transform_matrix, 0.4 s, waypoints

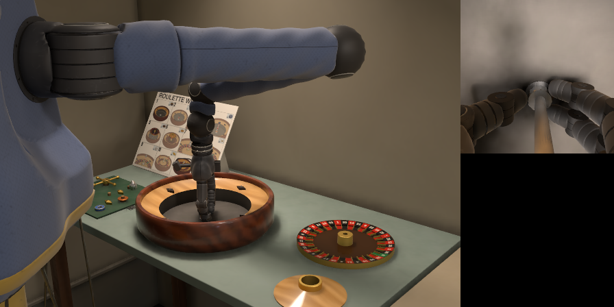R 591 -303 37, 2 0 -100, 99 15 2, 22, tips 0 -23 176, 15 21 177, -15 22 177. Base. Camera -903 -731 716, 93 22 -31, 22 -98 -3
matrix: -0.149 0.989 0.016 0.591 0.989 0.149 0.001 -0.303 -0.002 0.016 -1.000 0.037; gripper: 0.022; thumb: 0.000 -0.023 0.176; index: 0.015 0.021 0.177; middle: -0.015 0.022 0.177
base: 0.000 0.000 0.000

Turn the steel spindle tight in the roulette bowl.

matrix: -0.776 0.630 0.011 0.592 0.631 0.776 0.012 -0.305 -0.001 0.016 -1.000 0.037; gripper: 0.023; index: 0.015 0.023 0.177; middle: -0.015 0.023 0.178
